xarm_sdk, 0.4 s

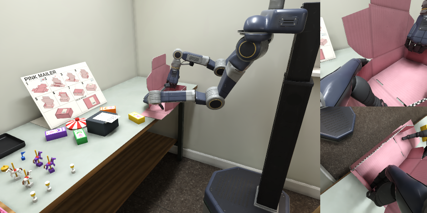R 590 -134 850, 29 -52 -80, -15 80 -58, 0, tips 17 31 125, 17 55 123, 5 33 105, -12 54 121, -28 57 109. L 601 114 811, 2 -64 -77, -91 30 -28, 96, tips 17 11 123, 20 -112 120, 4 -104 125, -12 -109 120, -28 -105 102. Base. Camera -23 1152 1324, 45 -79 -41, -87 -49 -2
right.set_servo_cartesian([589.5, -134.0, 850.0, -144.2, 9.0, -163.1])
right.set_gripper_position(0)
right.move_thumb(17.2, 31.2, 124.7)
right.move_index(16.6, 54.8, 123.4)
right.move_middle(5.5, 33.5, 105.4)
right.move_ring(-12.3, 54.3, 121.4)
right.move_little(-28.0, 56.6, 109.1)
left.set_servo_cartesian([600.5, 114.3, 810.7, -160.2, -35.2, -119.8])
left.set_gripper_position(850)
left.move_thumb(17.0, 11.3, 123.2)
left.move_index(20.3, -112.4, 119.9)
left.move_middle(3.8, -103.9, 125.1)
left.move_ring(-12.1, -109.4, 120.2)
left.move_little(-27.5, -104.8, 101.9)
base.move(0.0, 0.0, 0.0)

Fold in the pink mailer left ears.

right.set_servo_cartesian([587.7, -134.6, 843.4, -144.1, 8.2, -163.6])
right.set_gripper_position(5)
right.move_thumb(21.2, 75.0, 100.6)
right.move_index(19.6, 38.0, 115.7)
right.move_middle(4.5, 49.3, 121.4)
left.set_servo_cartesian([600.2, 112.7, 804.1, -159.1, -34.9, -120.0])
left.move_thumb(11.7, 8.8, 123.6)
left.move_index(20.5, -112.3, 120.4)
left.move_middle(4.5, -103.4, 125.5)
left.move_ring(-12.1, -109.5, 120.2)
left.move_little(-27.8, -106.1, 100.9)
base.move(-0.1, -0.1, 0.0)
